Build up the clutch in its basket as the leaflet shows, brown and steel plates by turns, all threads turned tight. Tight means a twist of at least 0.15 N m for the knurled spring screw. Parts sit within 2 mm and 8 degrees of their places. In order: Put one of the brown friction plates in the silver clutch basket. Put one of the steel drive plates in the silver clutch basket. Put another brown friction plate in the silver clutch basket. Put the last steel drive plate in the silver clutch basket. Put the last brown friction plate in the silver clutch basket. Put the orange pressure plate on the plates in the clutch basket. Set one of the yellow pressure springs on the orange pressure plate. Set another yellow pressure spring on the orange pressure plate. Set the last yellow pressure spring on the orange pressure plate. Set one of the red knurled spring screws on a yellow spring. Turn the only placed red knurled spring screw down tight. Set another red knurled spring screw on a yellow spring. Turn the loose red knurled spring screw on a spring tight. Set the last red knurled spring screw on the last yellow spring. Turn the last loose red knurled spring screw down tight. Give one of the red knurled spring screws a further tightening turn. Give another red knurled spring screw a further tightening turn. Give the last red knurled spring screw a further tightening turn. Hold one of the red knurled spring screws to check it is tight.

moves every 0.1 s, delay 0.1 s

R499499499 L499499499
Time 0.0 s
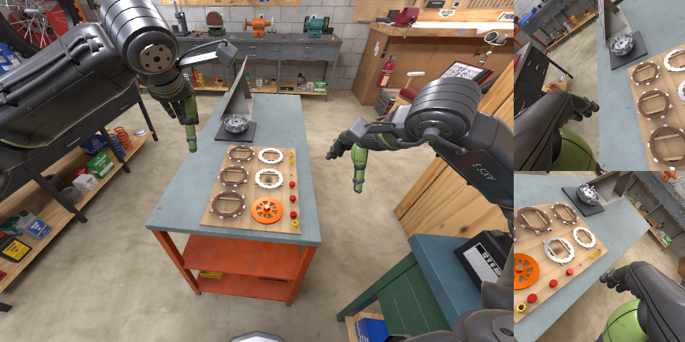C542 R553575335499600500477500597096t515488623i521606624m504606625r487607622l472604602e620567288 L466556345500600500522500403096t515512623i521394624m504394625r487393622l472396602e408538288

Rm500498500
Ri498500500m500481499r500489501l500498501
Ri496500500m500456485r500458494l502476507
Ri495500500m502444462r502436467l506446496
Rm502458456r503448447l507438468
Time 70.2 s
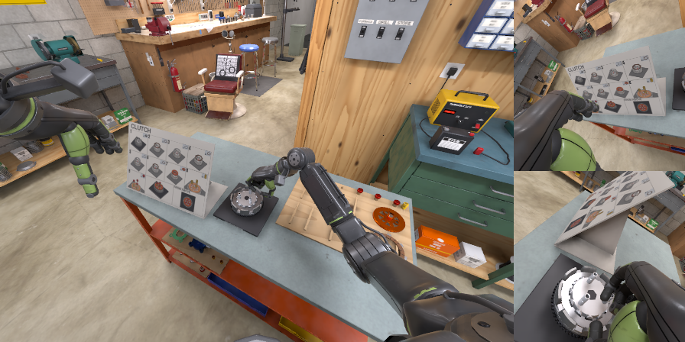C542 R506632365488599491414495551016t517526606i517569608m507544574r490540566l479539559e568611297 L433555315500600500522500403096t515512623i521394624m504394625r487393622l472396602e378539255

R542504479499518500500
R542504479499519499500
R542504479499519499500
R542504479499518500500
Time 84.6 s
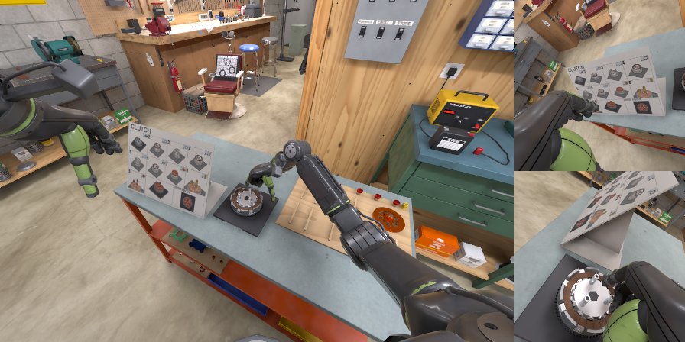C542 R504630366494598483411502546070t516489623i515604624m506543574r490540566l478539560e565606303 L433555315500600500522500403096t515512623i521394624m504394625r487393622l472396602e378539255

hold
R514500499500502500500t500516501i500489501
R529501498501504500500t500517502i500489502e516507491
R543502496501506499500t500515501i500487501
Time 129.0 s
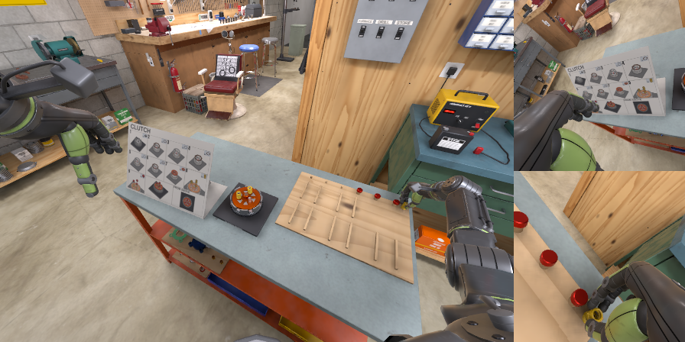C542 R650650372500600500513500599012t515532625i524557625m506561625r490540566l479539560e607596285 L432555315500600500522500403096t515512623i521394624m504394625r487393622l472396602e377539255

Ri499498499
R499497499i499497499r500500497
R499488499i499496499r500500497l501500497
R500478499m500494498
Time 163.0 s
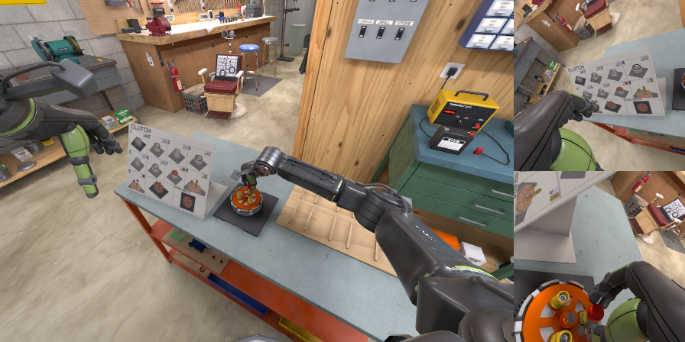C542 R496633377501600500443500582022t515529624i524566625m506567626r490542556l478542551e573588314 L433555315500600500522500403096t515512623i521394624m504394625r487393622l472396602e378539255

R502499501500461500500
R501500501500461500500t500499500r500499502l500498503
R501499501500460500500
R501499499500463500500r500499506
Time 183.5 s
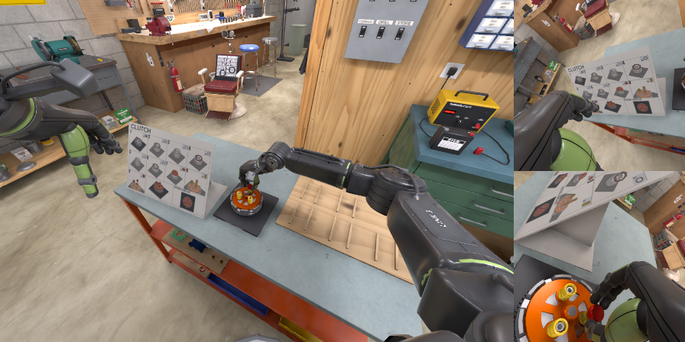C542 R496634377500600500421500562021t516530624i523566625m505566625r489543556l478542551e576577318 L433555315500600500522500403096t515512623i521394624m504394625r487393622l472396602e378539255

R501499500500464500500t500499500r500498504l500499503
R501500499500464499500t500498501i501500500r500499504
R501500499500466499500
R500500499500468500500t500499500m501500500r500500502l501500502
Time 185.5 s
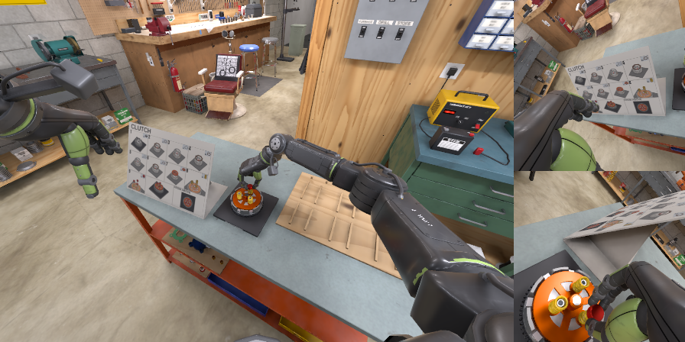C542 R497634378501600500402501522014t515533624i524561626m506564626r490540564l479539558e567578319 L433556315500600500522500403096t515512623i521394624m504394625r487393622l472396602e378539254

R500497498501535501500t502518493i498489496r500500497
R500497498500535501500l500500498
R500497497500536501500r500500497l500500498
R500497497500537501500l500500498
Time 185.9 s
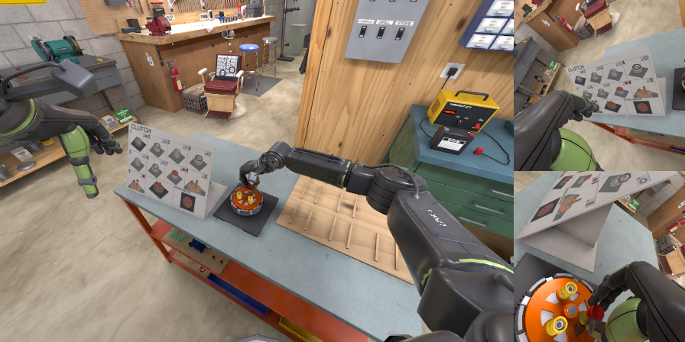C542 R497634377500600500427500568014t515533624i524560625m506563626r490540561l479540555e576576318 L433556315500600500522500403096t515512623i521394624m504394625r487393622l472396602e378539254

R499497497499541501500
R499497497499546500500t503517494r500501497l500501498
R499497497499550500500e466507505
R499497497499553500500
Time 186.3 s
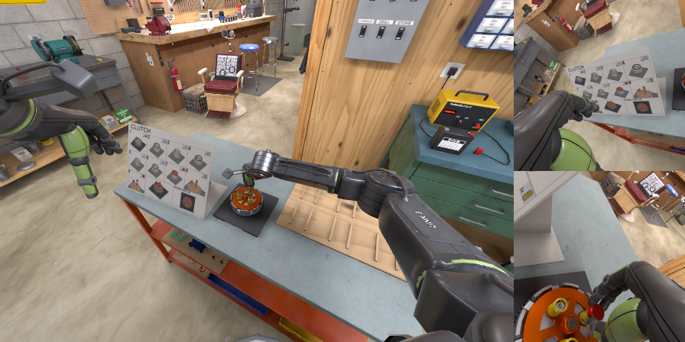C542 R496634377500600500481500598014t515534624i524561625m506564626r490541558l478541552e571579317 L433556315500600500522500403096t515512623i521394624m504394625r487393622l472396602e378539254

R499497498499555500500m500487494r500501499l500501499
R499497498499556499500e441502500
R500497497499551499500
R500497497498541499500m499488495r500502499
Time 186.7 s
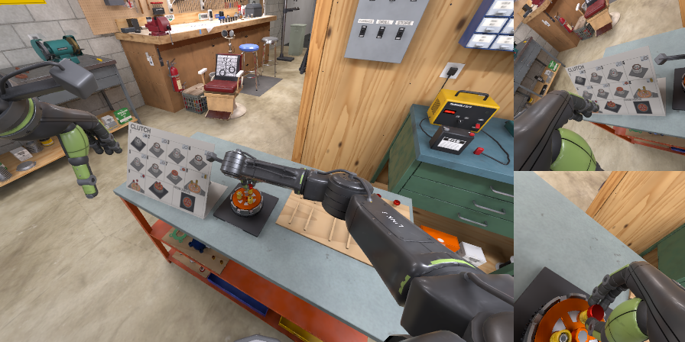C542 R496634378500600501557499582014t516533624i524561625m506563626r490542556l478542551e552581319 L433555315500600500522500403096t515512623i521394624m504394625r487393622l472396602e378539254

R500497497498527500500
R501497497499513500500
R501497496
hold
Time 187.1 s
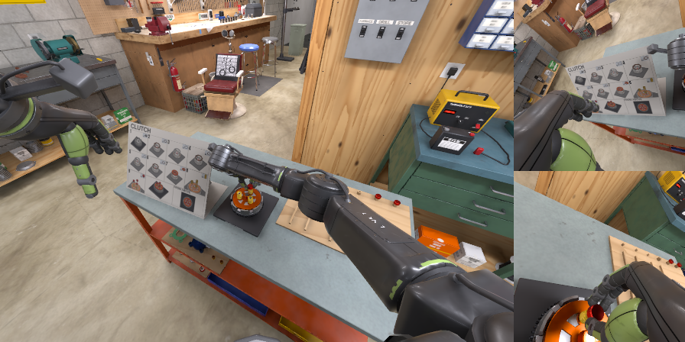C542 R496634378500600501581499559014t516533624i524561625m505563625r490543556l478542551e538580317 L433555315500600500522500403096t515512623i521394624m504394625r487393622l472396602e378539254

hold
R500497496499494500500t501510497i498494498m500494498
R500497496499486500500t500501500i500499500m500499500
R500497496499471500500t500498500i500502500m500502500e531500505
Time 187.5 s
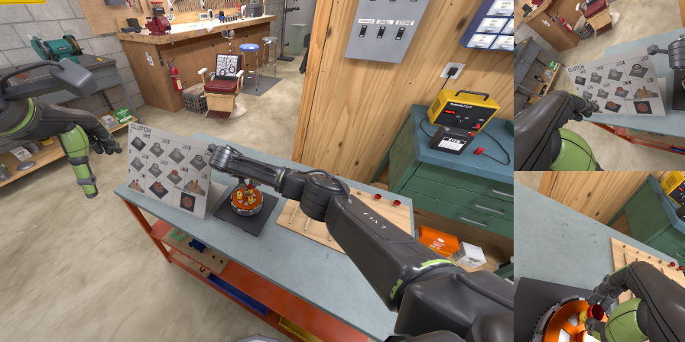C542 R496633378500600501577499564014t516533624i524562626m505563626r490543556l478542551e539581317 L433555315500600500522500403096t515512623i521394624m504394625r487393622l472396602e378539254

R500497496499457500500t499496500i500503500m500504500e545499505
R501498497500450500500e552498502
R501499497500449500500
R502500498500449500500t500499500
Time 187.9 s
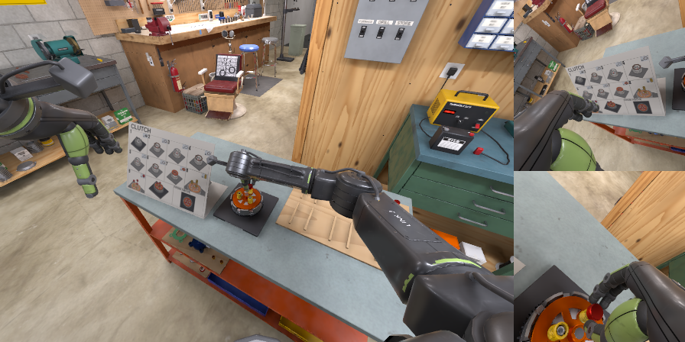C542 R496633377501600501525499597022t516529624i524565626m505567626r490543556l478542551e556581319 L433555315500600500522500403096t515512623i521394624m504394625r487393622l472396602e378539255

R502500499500449500500
R502499499500453500500i500500499m500500499e529491497
R501498500500457501500e519486500
R502499500500461501500
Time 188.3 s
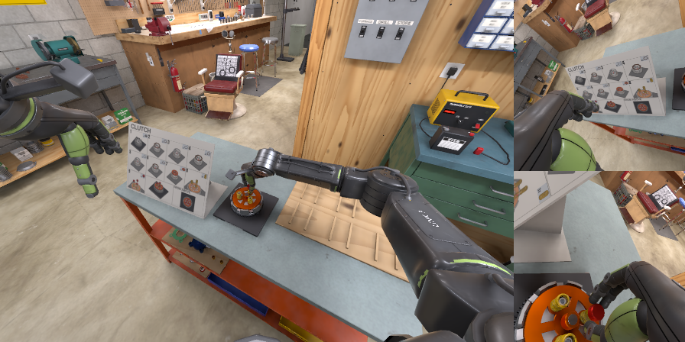C542 R496634377501600500454501589023t516529624i524565625m505568626r490543556l478542551e572578318 L433555315500600500522500403096t515512623i521394624m504394625r487393622l472396602e378539255

R502498501501464501500
R502498501501465500500t500499500i500501500m500499500r500499502l500500502
R502498502501465500500m501499500r500497504l501498505
R501500501500465499500t499499500r500498504l500499503
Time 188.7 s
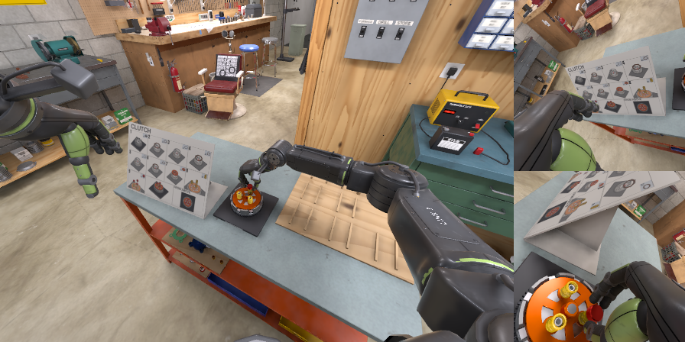C542 R497633378500600500415500552023t516529624i524566625m505567625r490543557l478542552e575575318 L433555315500600500522500403096t515512623i521394624m504394625r487393622l472396602e378539255

R501501499500465499500r500497504l501498505
R501500499500467500500r500499506l501499504
R501500499500469500500i499500500
R500499499500470499500l500500502
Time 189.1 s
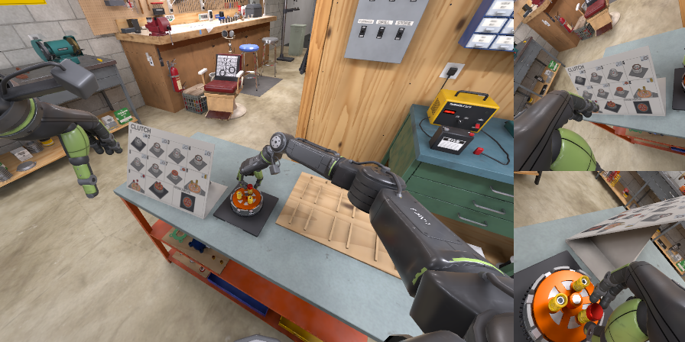C542 R497633378500600500400500505024t515528624i524566625m506567625r490540563l479539558e566577320 L433555315500600500522500403096t515512623i521394624m504394625r487393622l472396602e378539254

R500499498500474499500r500500502l500500501
R500499497500485500500r500500501
R502499498500495500500
hold
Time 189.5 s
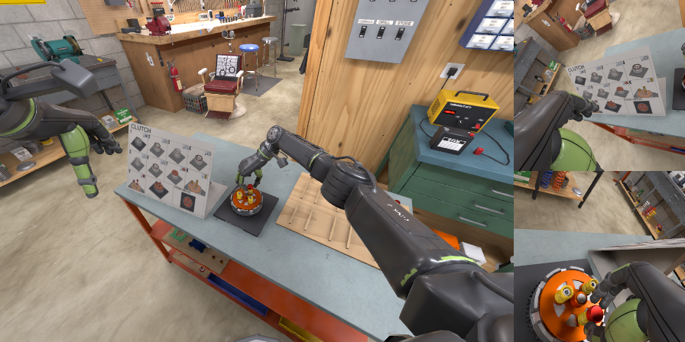C542 R496633378500600500403499475024t515528624i523566625m506567625r490540566l479539559e551575321 L433555315500600500522500403096t515512623i521394624m504394625r487393622l472396602e378539254

hold
R501499498501501500500t500504500i500497500m500495500
R500499498501503500500
R501499498500506500500t500504500i500496500m500495500
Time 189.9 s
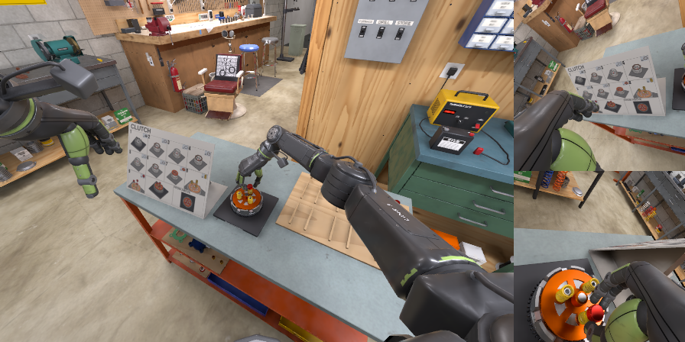C542 R496633378500600500403500476020t515530624i523565625m506565625r490540566l479539559e551575321 L433555315500600500522500403096t515512623i521394624m504394625r487393622l472396602e378539254

R502498499500512500500t500499500i500496500m500501500
R502498499500524500500m500501500e535504497
R502498499501534500500t500501500i500501500m500498499
R502498499501538501500t501509498i499497499m500494498r500501499l500500499
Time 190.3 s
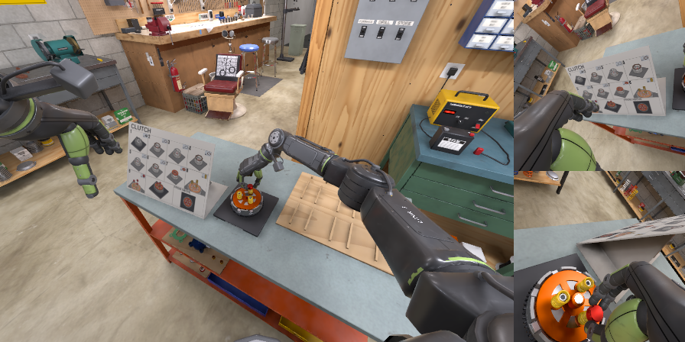C542 R497633378501600500400501502019t515530624i524562625m506565626r490540566l479539559e561576320 L433555315500600500522500403096t515512623i521394624m504394625r487393622l472396602e378539254

R501498499501537502500t501516496i499494498m499490497r500500497l500500497
R500498498500535501500t502519494i499491497m499489496l501500497
R500498498500534501500i499491497r500500497
R499498497500535501500t502518494i498490497m500488495r500500497l501501498
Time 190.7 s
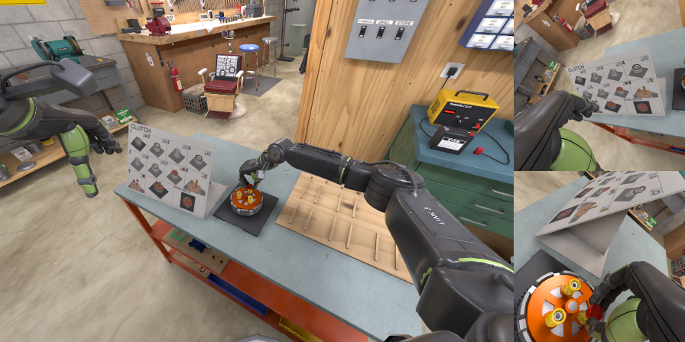C542 R497634377501600500415501553014t515534624i524562625m506563626r490540563l479539557e574575319 L433555315500600500522500403096t515512623i521394624m504394625r487393622l472396602e378539254

R499498497499535501500l501501498
R499498497499536501500r500500497l500500498
R499498497500542501500r500500497l500500498
R498499497500548501500e473508504
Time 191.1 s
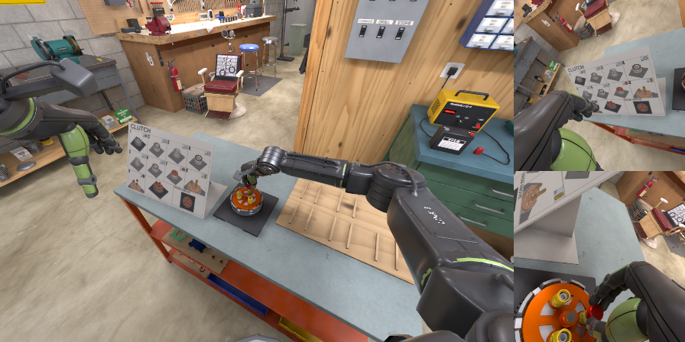C542 R497634377500600500454500589014t515534624i523562625m506563626r491540560l479540554e575575318 L433555315500600500522500403096t515512623i521394624m504394625r487393622l472396602e378539254

R498499497499551500500t502517494r500501498l500501498
R498499497499554500500
R499499498499556500500e445505502
R499499498498555500500r499501499l500501499
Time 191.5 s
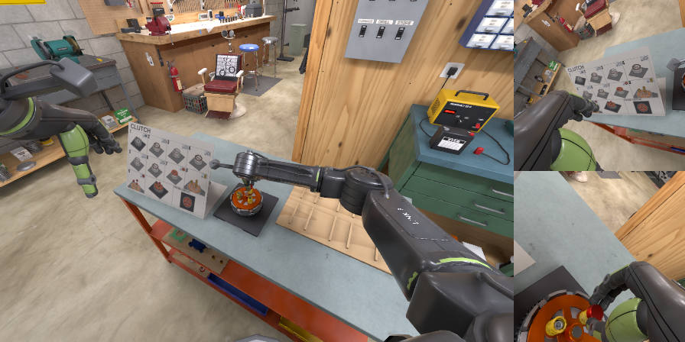C542 R496634377500600501529499596014t515534624i523562625m506563626r491541558l479541552e561578320 L433555315500600500522500403096t515512623i521394624m504394625r487393622l472396602e378539254

R500499498498546499500
R500499497499535499500
R500499497499521500500r500501499
R501499497499509500500
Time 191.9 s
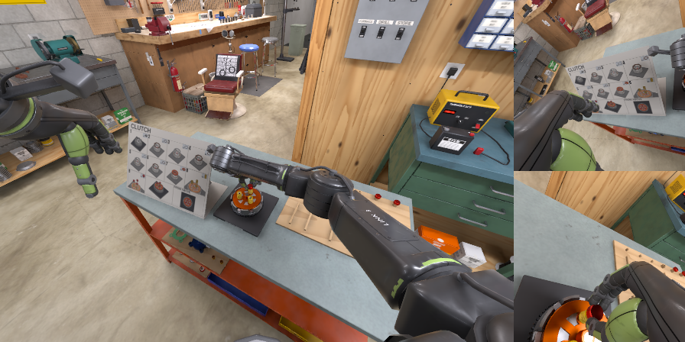C542 R496633378500600501578499562014t515534624i523562625m506563626r490541557l478542552e541579318 L433555315500600500522500403096t515512623i521394624m504394625r487393622l472396602e378539254

hold
hold
R500499496499494500500t501515495i499492497m499490496r500501499
R500499496499486500500t501506498i500497499m500496498
